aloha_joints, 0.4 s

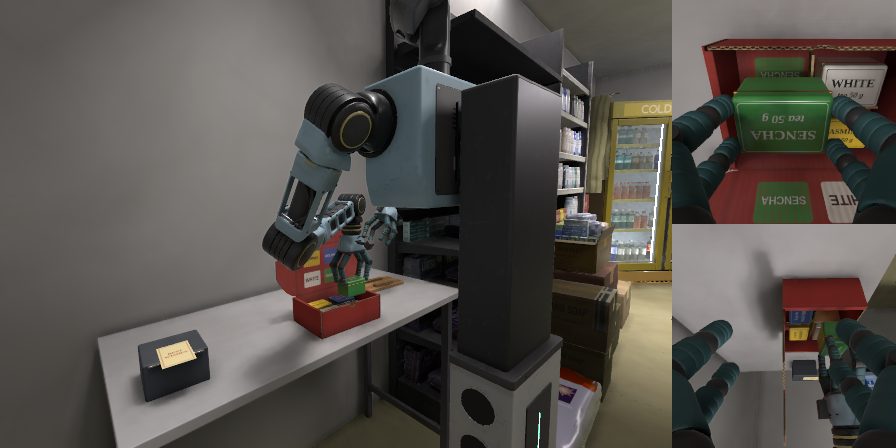R joints 84 69 -103 101 119 -56 -162, 452 -223 218, 1 57 -82, -100 2 0, 73, tips 19 -44 131, 19 45 131, -19 44 131, -19 -44 131. L joints 31 9 -63 103 31 -107 -23, 353 -18 133, 3 1 -100, 2 100 1, 66, tips 19 40 131, 19 -42 131, -19 -42 131, -19 41 131. Torso joints 827. Base. Camera -344 564 398, 79 -60 -11, -61 -79 -3
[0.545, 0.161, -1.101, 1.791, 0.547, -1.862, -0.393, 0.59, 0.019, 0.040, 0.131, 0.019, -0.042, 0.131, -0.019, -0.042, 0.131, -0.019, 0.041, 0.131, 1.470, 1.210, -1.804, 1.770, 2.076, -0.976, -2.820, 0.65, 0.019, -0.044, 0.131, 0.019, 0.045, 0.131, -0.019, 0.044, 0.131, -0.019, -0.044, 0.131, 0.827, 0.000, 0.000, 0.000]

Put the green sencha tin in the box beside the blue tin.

[0.525, 0.147, -1.132, 1.733, 0.514, -1.790, -0.395, 0.46, 0.019, 0.022, 0.129, 0.019, -0.015, 0.127, -0.019, -0.014, 0.127, -0.019, 0.016, 0.127, 1.469, 1.210, -1.804, 1.770, 2.077, -0.976, -2.821, 0.65, 0.019, -0.044, 0.131, 0.019, 0.044, 0.131, -0.019, 0.044, 0.131, -0.019, -0.044, 0.131, 0.827, 0.000, 0.000, 0.000]
